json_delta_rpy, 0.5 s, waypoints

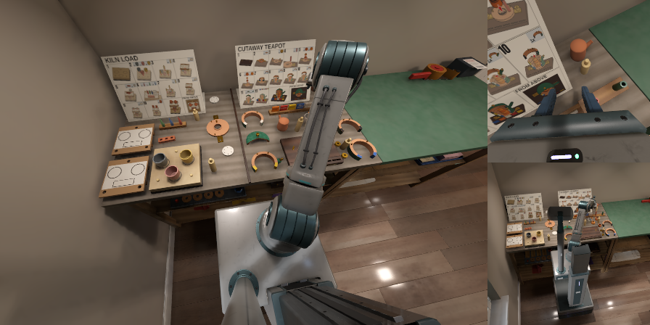R 711 -369 953, 56 -25 -79, -42 -91 -1, 50. Base. Camera -10 138 1493, 51 -9 -86, -17 -99 0

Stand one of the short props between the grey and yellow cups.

{"arm": {"position": {"x": 42.0, "y": -81.5, "z": -20.6}, "rotation": {"roll": -1.6, "pitch": -2.9, "yaw": -4.2}}}
